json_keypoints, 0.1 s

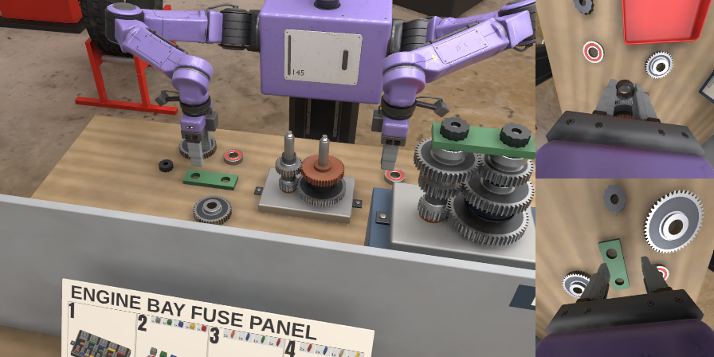R 431 -253 865, 1 0 -100, -100 3 -1, 56. L 458 183 926, 0 0 -100, 100 -3 0, 31. Base. Camera 1388 95 1662, -74 -14 -66, -18 98 -1
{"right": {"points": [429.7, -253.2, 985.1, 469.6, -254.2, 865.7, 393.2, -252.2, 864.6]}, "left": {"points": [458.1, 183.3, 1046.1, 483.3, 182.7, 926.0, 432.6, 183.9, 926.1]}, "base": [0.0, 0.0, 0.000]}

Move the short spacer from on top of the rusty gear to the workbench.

{"right": {"points": [377.7, -275.7, 984.0, 416.4, -277.0, 864.2, 340.0, -275.0, 863.9]}, "left": {"points": [453.8, 199.7, 975.9, 474.3, 199.0, 856.0, 433.6, 200.1, 855.9]}, "base": [-0.1, 0.0, 0.000]}
